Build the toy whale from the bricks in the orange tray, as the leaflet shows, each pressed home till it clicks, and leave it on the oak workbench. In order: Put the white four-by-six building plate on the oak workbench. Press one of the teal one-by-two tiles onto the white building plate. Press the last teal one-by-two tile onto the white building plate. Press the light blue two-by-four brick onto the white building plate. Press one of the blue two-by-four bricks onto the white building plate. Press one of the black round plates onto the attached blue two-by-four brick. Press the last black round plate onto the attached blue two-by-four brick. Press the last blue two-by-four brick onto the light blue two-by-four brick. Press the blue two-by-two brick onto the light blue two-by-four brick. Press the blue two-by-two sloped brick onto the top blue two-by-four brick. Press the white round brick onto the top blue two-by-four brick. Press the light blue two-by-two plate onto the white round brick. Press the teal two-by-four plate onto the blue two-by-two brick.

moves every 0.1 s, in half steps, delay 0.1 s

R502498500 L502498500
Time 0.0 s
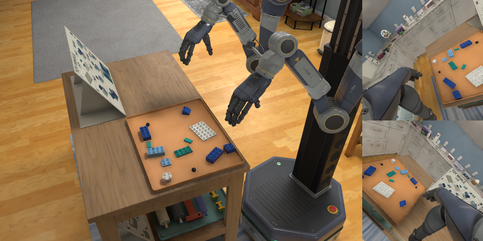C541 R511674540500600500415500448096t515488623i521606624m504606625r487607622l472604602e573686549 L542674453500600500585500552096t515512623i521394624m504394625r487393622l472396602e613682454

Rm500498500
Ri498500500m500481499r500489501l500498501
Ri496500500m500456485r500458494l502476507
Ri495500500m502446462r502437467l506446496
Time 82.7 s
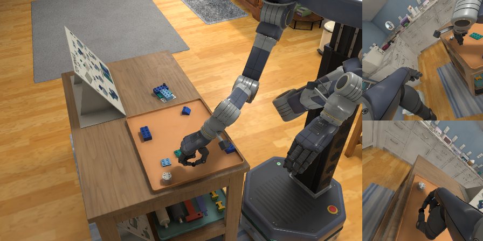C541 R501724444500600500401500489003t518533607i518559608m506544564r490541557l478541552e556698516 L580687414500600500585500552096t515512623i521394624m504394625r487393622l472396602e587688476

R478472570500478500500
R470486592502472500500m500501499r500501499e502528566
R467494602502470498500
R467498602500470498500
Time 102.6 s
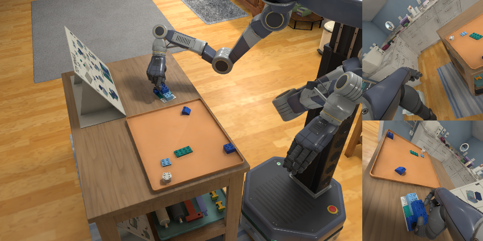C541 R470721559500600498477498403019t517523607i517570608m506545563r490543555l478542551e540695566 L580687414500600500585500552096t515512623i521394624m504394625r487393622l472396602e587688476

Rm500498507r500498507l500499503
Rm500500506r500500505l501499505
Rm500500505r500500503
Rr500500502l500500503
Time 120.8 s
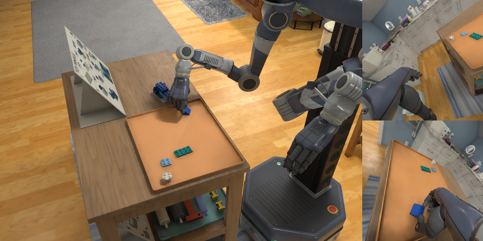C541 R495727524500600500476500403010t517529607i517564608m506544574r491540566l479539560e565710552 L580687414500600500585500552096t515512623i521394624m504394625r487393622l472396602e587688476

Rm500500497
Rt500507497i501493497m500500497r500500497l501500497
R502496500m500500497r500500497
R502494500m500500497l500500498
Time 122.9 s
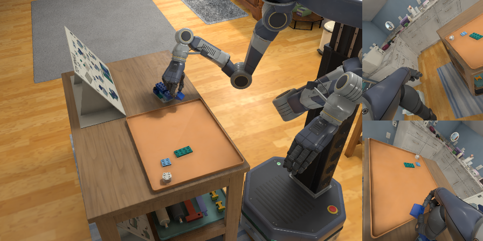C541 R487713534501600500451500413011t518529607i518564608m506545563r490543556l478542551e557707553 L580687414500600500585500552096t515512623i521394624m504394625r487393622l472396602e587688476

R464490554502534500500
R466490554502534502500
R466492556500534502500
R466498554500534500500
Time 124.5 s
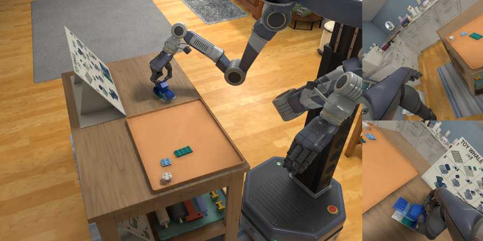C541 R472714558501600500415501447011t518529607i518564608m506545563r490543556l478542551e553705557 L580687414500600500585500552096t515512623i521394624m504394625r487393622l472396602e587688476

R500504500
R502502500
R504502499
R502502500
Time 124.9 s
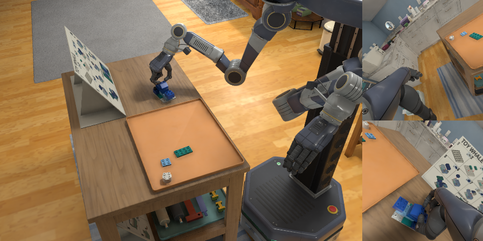C541 R471715558501600500415501447011t518529607i518564608m506545563r490543556l478542551e553705556 L580687414500600500585500552096t515512623i521394624m504394625r487393622l472396602e587688476

hold
hold
hold
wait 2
R504504499
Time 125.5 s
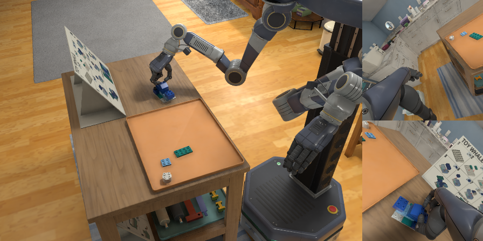C541 R471716558501600500415501447011t518529607i518564608m506545563r490543556l478542551e553705556 L580687414500600500585500552096t515512623i521394624m504394625r487393622l472396602e587688476

R504510497498500502500
R504516497
R506522497498500502500
R505524495
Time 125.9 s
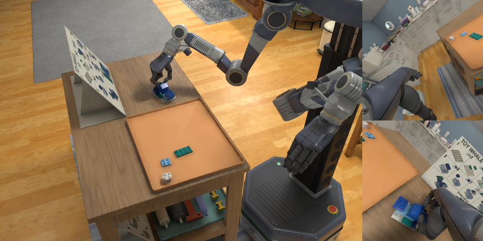C541 R471717558499600500415499447011t517529606i518564607m506545563r490543556l478542551e554705556 L580687414500600500585500552096t515512623i521394624m504394625r487393622l472396602e587688476

R505530495
R504528497500498498500
R504528497498498498500
R504528499496500501500
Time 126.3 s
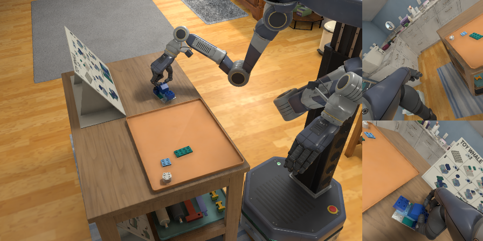C541 R472717558497600499415497447011t518529605i518565606m506545563r490543556l478542551e556706556 L581687414500600500585500552096t515512623i521394624m504394625r487393622l472396602e587688476

R506528499496500503500
hold
R504524499
R502516500501498494500
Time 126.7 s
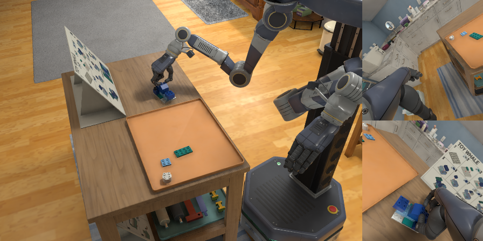C541 R472717558493600497415493448011t517529605i518566606m506545563r490543556l478542551e558707555 L580687414500600500585500552096t515512623i521394624m504394625r487393622l472396602e587688476

R500506500504498489500
R498500500504500489500
R500496500503500493500
R502496502504500497500
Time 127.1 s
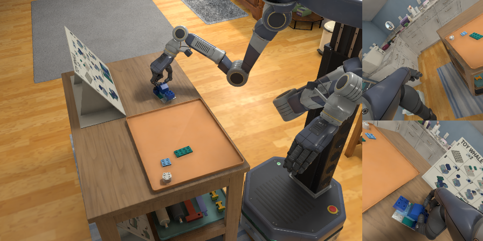C541 R471717558499600499415498447011t518528606i518564607m506545563r490543556l478542551e555706556 L580687414500600500585500552096t515512623i521394624m504394625r487393622l472396602e587688476

hold
R504498499500500500500
hold
R502498500
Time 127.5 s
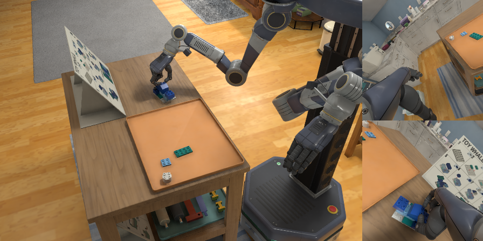C541 R471717558500600500415500447011t518528607i518564607m506545563r490543556l478542551e554705556 L580687414500600500585500552096t515512623i521394624m504394625r487393622l472396602e587688476

Rt500504498i500497499
Rt500500499i500499500
Rt500498500i500501500
Rt500497501i500503500
Rt500497500
Rt500499500m500499504r500499502l500499501
Ri500501500m500499506r500498506l501498505
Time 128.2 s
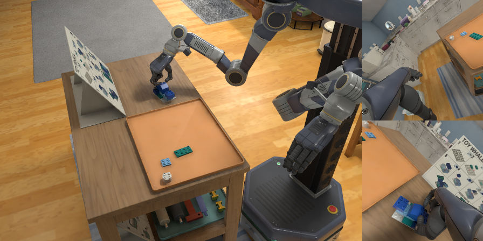C541 R471717558500600500415500447015t518525607i518567608m506545563r490543556l478542551e554705556 L580687414500600500585500552096t515512623i521394624m504394625r487393622l472396602e587688476

Rm500500506r500499505l500499504
Rm500500506r500499503l500499502
Rm500500505r500500502l501498503
Rr500500502
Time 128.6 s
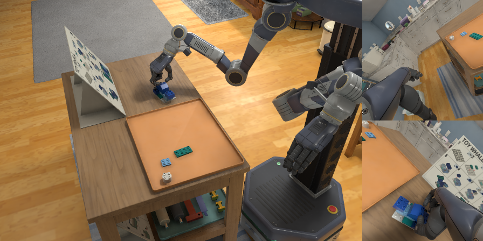C541 R471717558500600500415500447015t518526607i518567608m506544571r490541561l478540555e554705556 L580687414500600500585500552096t515512623i521394624m504394625r487393622l472396602e587688476

R502494500t500502499i500499500m500500502r500499504l501500504
R502484500t500505498i500496499m500500499r500500502l500501501
R503480479500502500500t500502499i500499499m500500501r500500502l500501502
R506488446500504500500t500503499i500497499m500500499r499500500l500501500
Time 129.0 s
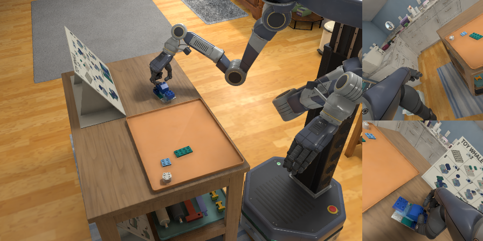C541 R471715558500600500415500447011t518529606i518565607m506544573r490540565l479539559e553705556 L580687414500600500585500552096t515512623i521394624m504394625r487393622l472396602e587688476

R507498418500508500500t500499501i500501501m500500501r500500501l500500501
R507500404500510500500
R508500398500510500500
R508500398500510500500
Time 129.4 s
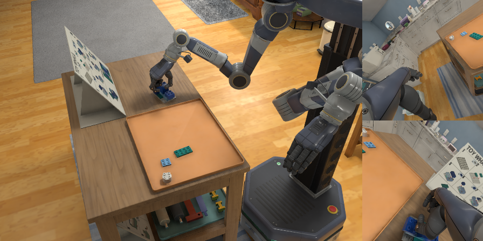C541 R472714540501600500412501452011t518528606i518566608m507544574r490541566l479539560e556706552 L580687414500600500585500552096t515512623i521394624m504394625r487393622l472396602e587688476

R508500398500510502500
R508500398500510502500e501500484
R508500398500510500500
R509498399500510500500
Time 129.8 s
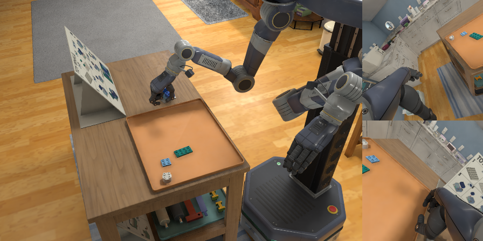C541 R474715517500600500409500459012t518528606i518566608m507544574r490541566l479539560e558707547 L580687414500600500585500552096t515512623i521394624m504394625r487393622l472396602e587688476

R508500398500510500500
R508500398498510500500
R509500399498510500500
R509500399500510502500
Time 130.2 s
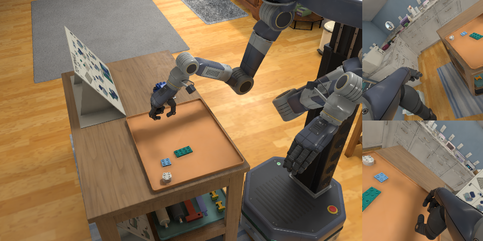C541 R475715497501600500406501466012t518528606i518566608m507544574r490541566l479539560e554705541 L580687414500600500585500552096t515512623i521394624m504394625r487393622l472396602e587688476

R506498398500510502500
R506498398500510500500
R509500399498510500500
R509500399498512502500
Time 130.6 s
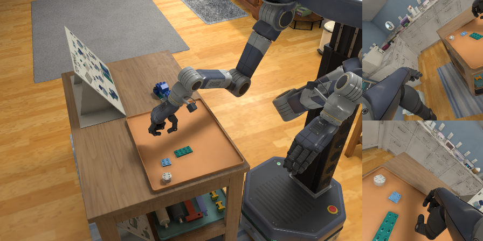C541 R476715472501600501403501474012t518528606i518566608m507544574r490541566l479539560e549701531 L580687414500600500585500552096t515512623i521394624m504394625r487393622l472396602e587688476

R509500399500512502500
R509500399500510500500
R507502402498510500500
R507506404498510500500
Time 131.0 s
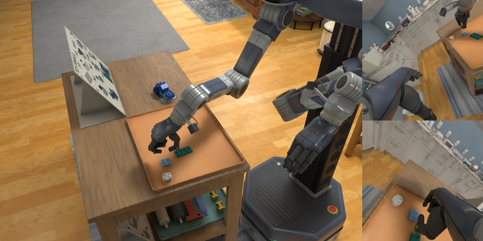C541 R477716452500600501402501482012t518528606i518566608m507544574r490541566l479539560e545692518 L580687414500600500585500552096t515512623i521394624m504394625r487393622l472396602e587688476

R506514424500508502500
R505524453
R503524477
R501512494498500500500
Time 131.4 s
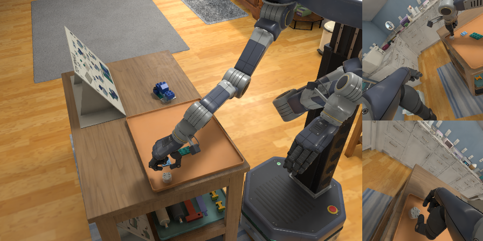C541 R478720435500600501401500487012t518528606i518566608m507544574r490541566l479539560e544683506 L580687414500600500585500552096t515512623i521394624m504394625r487393622l472396602e587688476

hold
hold
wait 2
R501498504
hold
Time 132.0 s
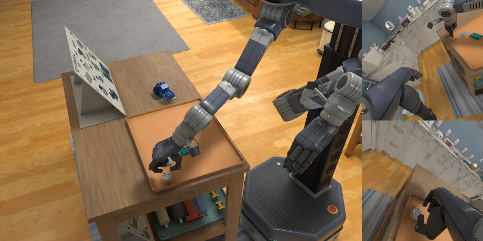C541 R478721434500600500401500487012t518528606i518566608m507544574r490541566l479539560e544683506 L580687414500600500585500552096t515512623i521394624m504394625r487393622l472396602e587688476

hold
hold
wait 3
R502512502
R502524500
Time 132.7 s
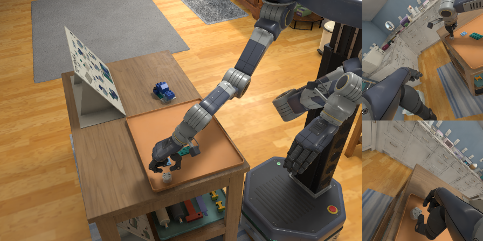C541 R478721435500600500401500487012t518528606i518566608m507544574r490541566l479539560e544683506 L580687414500600500585500552096t515512623i521394624m504394625r487393622l472396602e587688476

R502524500
R502518500
R502512502
R502506502
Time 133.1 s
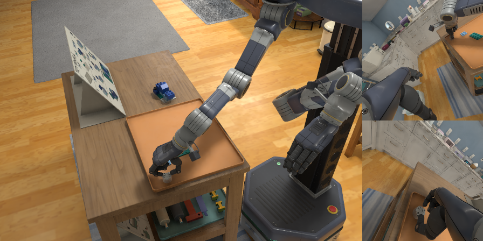C541 R478726434500600500401500487012t518528606i518566608m507544574r490541566l479539560e545683506 L580687414500600500585500552096t515512623i521394624m504394625r487393622l472396602e587688476

R500502502
hold
hold
R502498502
Rt500504500i500496500
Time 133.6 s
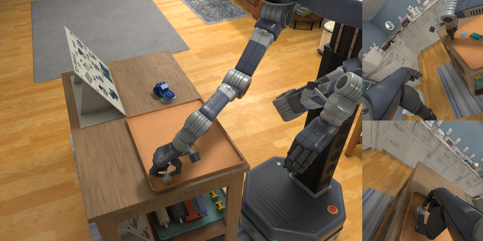C541 R478727434500600500401500487012t518528606i518566608m507544574r490541566l479539560e545684506 L580687414500600500585500552096t515512623i521394624m504394625r487393622l472396602e587688476

Rt500505500i500495500
Ri501495500
Rt500501500i500499500
Rt500500498i501497498l500500499
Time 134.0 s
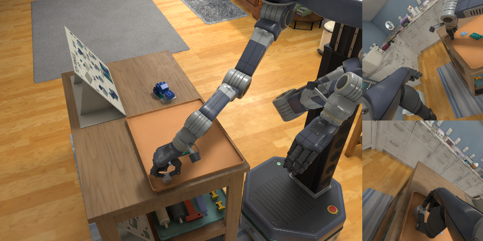C541 R478727434500600500401500487007t518531607i518563609m507544574r490541566l479539560e545684506 L580687414500600500585500552096t515512623i521394624m504394625r487393622l472396602e587688476

Rt500503497i501495497m500500497r500500497l500500497
Rt500505497i501494497l501500497
Rm500500497r500500497
Rm500500497r500500497l501501498
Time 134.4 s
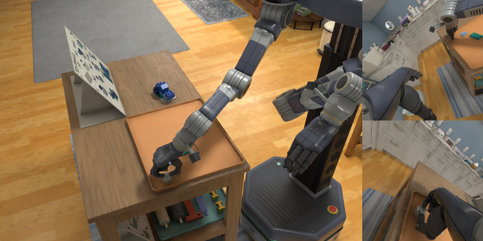C541 R478727434500600500401500487007t518531606i518562608m507544571r490541563l479539557e545684506 L580687414500600500585500552096t515512623i521394624m504394625r487393622l472396602e587688476

R502494502t500504499i501495498m500500497l501501498
R502490502m500500497r500500497l500500498
R500482502m500500497r500500497l500500498
R500474502m500500497l500500498
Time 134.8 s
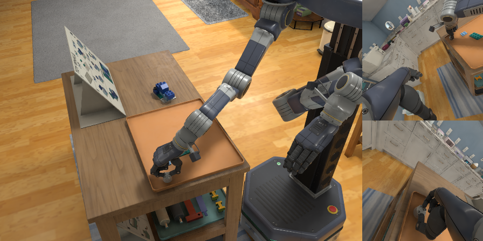C541 R478726434500600500401500487007t518531607i518562608m507544567r490540560l479540554e545684506 L580687414500600500585500552096t515512623i521394624m504394625r487393622l472396602e587688476

R502468502
R502468502m500501498r500501498l500501498
R502480502
Rt500502499i500497499r499502499
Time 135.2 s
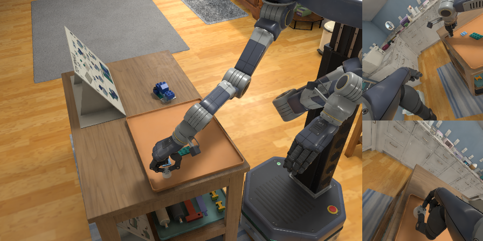C541 R478719434500600500401500487008t518531607i518562608m507544564r490541557l479540552e544683506 L580687414500600500585500552096t515512623i521394624m504394625r487393622l472396602e587688476

Rm500500501r499501501l500500501
R500498502m500499502l500500502
R500492502r500500502
R501470504500498500500
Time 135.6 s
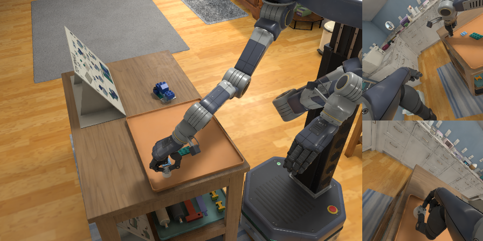C541 R478719434500600500401500487007t518531607i518562608m507544565r490542558l478541553e544683505 L580687414500600500585500552096t515512623i521394624m504394625r487393622l472396602e587688476

R500446514500496500500
R497442547500492500500
R496454582500490500500
R494472602500490498500t501503498i501496498e494544564
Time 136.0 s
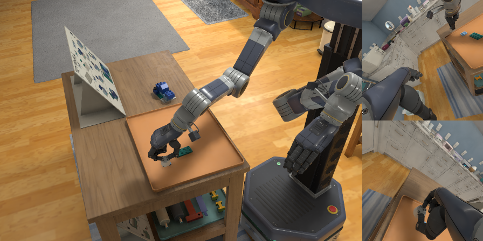C541 R478709441500600500401500483007t518531607i518562608m507544566r490542559l478541553e543684508 L580687414500600500585500552096t515512623i521394624m504394625r487393622l472396602e587688476

R493488608502490498500t501504498i501495498r500500499e498542567
R493498608502490500500m500501499r500500498l501500499
R493500608502490500500t500505497i501494497m500501498r500501498l500501498
R493500608502488498500t500506497m500501498r500501498
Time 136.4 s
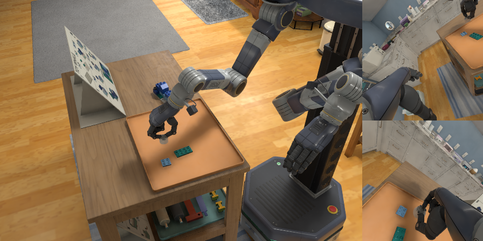C541 R476707464500600500403500476008t518531607i518562608m507544565r490542558l478541553e544694522 L580687414500600500585500552096t515512623i521394624m504394625r487393622l472396602e587688476

R493500608502488498500i501493497m500500498
R493500610502490500500t500505498i501494497
R493500608502490500500t500503498i501496498
R494500606500490500500t500502498i501497498m500500501r500500501l501499501
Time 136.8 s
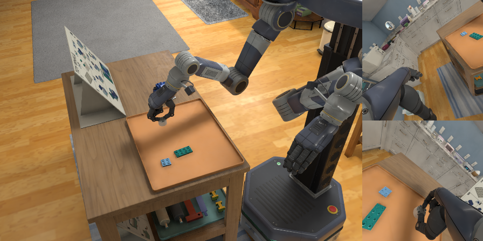C541 R474707488500600501405501467008t518531607i518562608m507545563r490543557l478542551e547700534 L580687414500600500585500552096t515512623i521394624m504394625r487393622l472396602e587688476

R494498606500490498500m500500502r500499502
R493498608502490498500t500502499m500500503l501499502
R493498608502490500500
R495500608502490500500
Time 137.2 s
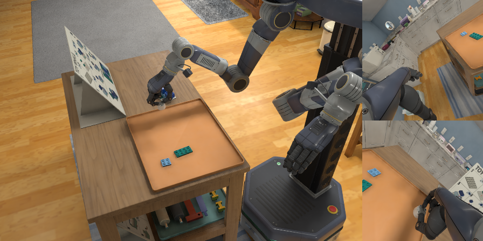C541 R472707512501600501408501460008t518531606i518563608m507545566r490542558l479541553e550703543 L580687414500600500585500552096t515512623i521394624m504394625r487393622l472396602e587688476

R495498608502490500500
R492498606500490500500
R492498606500490500500
R492500606502490500500m500499501r500500501
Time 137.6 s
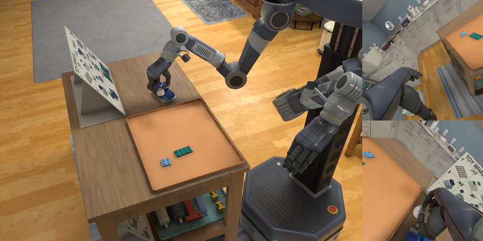C541 R470707536501600502412502453008t518531606i518562608m507545566r490542559l479541553e551704550 L580687414500600500585500552096t515512623i521394624m504394625r487393622l472396602e587688476

R494502606502488500500t500503498i501495498m500499500r499500500
R495508600502490500500t500504498m500500499r500500499l500500499
R496518590500492500500i501494497m500501498r500501498l500501498
R497528557500494500500t500505498i501493497m500501498r500501498
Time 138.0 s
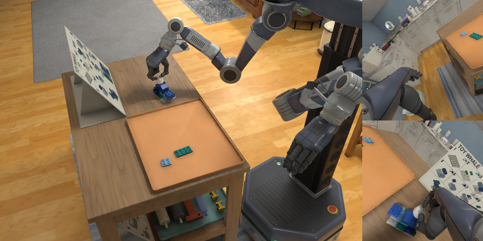C541 R469708556501600503415502447007t518531606i518562608m507544566r490542559l479541553e548702557 L580687414500600500585500552096t515512623i521394624m504394625r487393622l472396602e587688476

R500532524m500500498r500501498
R503522504m500500498
Rt500506497l500500499
hold
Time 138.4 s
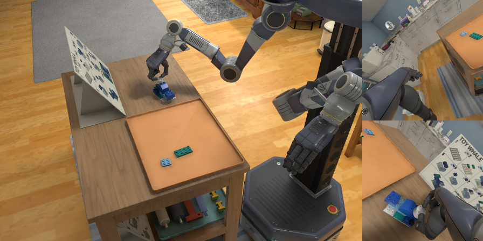C541 R468714564501600502417502445008t518531607i518562608m507545563r490543557l478542552e549702559 L580687414500600500585500552096t515512623i521394624m504394625r487393622l472396602e587688476

hold
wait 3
R504496497
hold
hold
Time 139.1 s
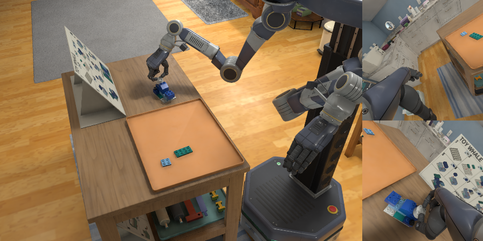C541 R468714564501600503417502445008t518531607i518562608m507545563r490543556l478541551e549702559 L580687414500600500585500552096t515512623i521394624m504394625r487393622l472396602e587688476

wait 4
R504502499498496500500
R504504497496494503500
R502504498496496503500
R502504500
